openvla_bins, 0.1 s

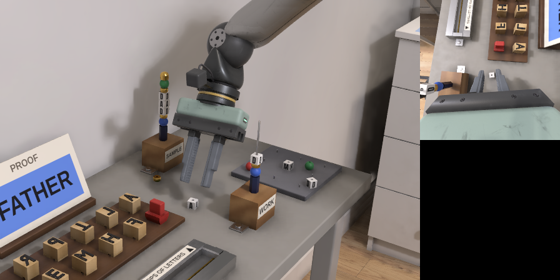R -22 60 1127, -25 97 -9, -91 -20 35, 26. Camera 572, 5 -91 -41

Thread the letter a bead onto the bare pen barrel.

127 128 128 128 128 127 60
